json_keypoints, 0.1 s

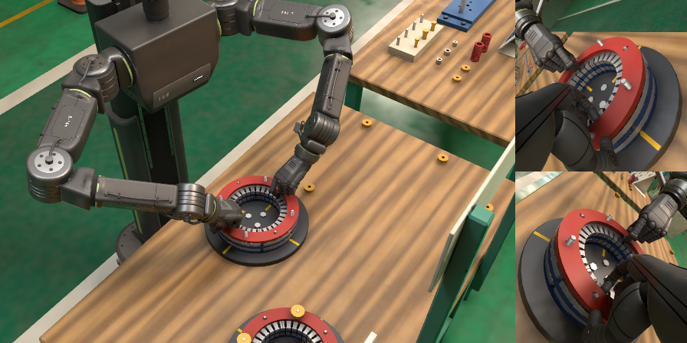R 470 -154 58, 0 0 -100, 11 99 0, 14, tips 15 21 90, 15 57 92, 6 37 53, -9 36 47, -18 35 42. L 490 32 59, 0 0 -100, 11 99 0, 13, tips 14 -24 90, 14 -60 92, 5 -38 53, -9 -36 47, -18 -35 43. Base. Camera 1167 -691 1172, -51 47 -72, 69 73 -1
{"right": {"points": [470.0, -154.3, 178.0, 467.9, -170.9, 58.0, 471.7, -137.4, 58.1], "thumb": [14.6, 21.0, 90.4], "index": [15.3, 57.4, 92.0], "middle": [5.7, 37.3, 53.2], "ring": [-8.7, 36.0, 47.1], "little": [-18.3, 35.0, 42.4]}, "left": {"points": [489.8, 32.1, 178.7, 492.2, 48.5, 58.7, 488.5, 16.0, 58.7], "thumb": [14.4, -23.5, 90.3], "index": [13.8, -60.0, 91.7], "middle": [5.3, -37.8, 52.8], "ring": [-8.8, -35.7, 47.3], "little": [-18.2, -34.8, 42.9]}, "base": [0.0, 0.0, 0.000]}

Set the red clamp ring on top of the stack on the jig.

{"right": {"points": [469.9, -154.7, 176.5, 468.6, -164.4, 56.5, 470.9, -144.5, 56.5], "thumb": [14.7, 29.3, 87.0], "index": [16.8, 45.5, 86.1], "middle": [5.7, 37.3, 53.1], "ring": [-9.0, 35.4, 47.0], "little": [-17.9, 35.0, 42.3]}, "left": {"points": [489.2, 32.2, 177.0, 490.9, 42.2, 57.0, 488.7, 22.3, 57.0], "thumb": [15.3, -31.1, 87.1], "index": [15.7, -51.0, 87.9], "middle": [5.3, -37.8, 52.7], "ring": [-9.0, -35.9, 47.0], "little": [-17.8, -34.8, 42.9]}, "base": [-0.1, -0.2, 0.000]}
